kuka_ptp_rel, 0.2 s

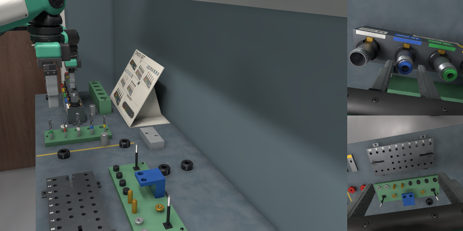R joints 127 77 -109 115 -75 102 -141, 461 -425 334, 0 0 -100, 0 100 0, 110. L joints 100 51 -110 105 -87 77 -128, 574 273 147, 0 0 -100, 2 100 0, 42. Torso joints 697. Base. Camera 436 -1146 568, 39 84 -38, 91 -40 6

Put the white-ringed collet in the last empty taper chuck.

R: PTP_REL {A1 -0.03, A2 0.08, A3 -0.03, A4 0.09, A5 -0.06, A6 -0.06, A7 0.00}
L: PTP_REL {A1 1.25, A2 0.03, A3 -0.19, A4 0.17, A5 0.92, A6 0.56, A7 -0.09}
